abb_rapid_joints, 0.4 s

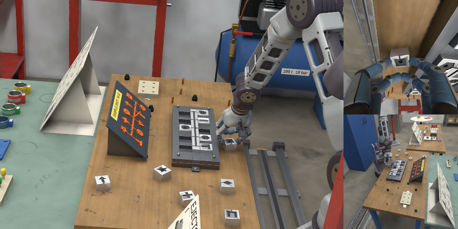R joints 10 34 118 -63 8 -11, 852 -129 37, 37 -19 -91, 47 88 0, 34, tips 19 -26 146, 18 25 146, -18 7 141, -18 -6 141. Torso joints 396. Base. Camera -302 1106 967, 68 -57 -46, -61 -79 8
MoveAbsJ [9.7,34.4,118.4,-62.8,8.3,-10.8], vmax, fine, tool0;
g_MoveTo 34.5;
Set_thumb [18.8,-25.7,146.5];
Set_index [18.4,24.8,146.4];
Set_middle [-18.4,6.5,140.5];
Set_ring [-18.4,-5.6,140.7];
Set_torso [395.7];
Set_base [0.0,0.0,0.0];

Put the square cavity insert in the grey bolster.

MoveAbsJ [9.5,33.6,118.2,-57.6,9.2,-16.0], vmax, fine, tool0;
g_MoveTo 19.5;
Set_thumb [18.8,-4.7,139.4];
Set_index [18.4,-4.2,135.4];
Set_middle [-18.4,-3.4,135.9];
Set_ring [-18.4,4.4,136.7];
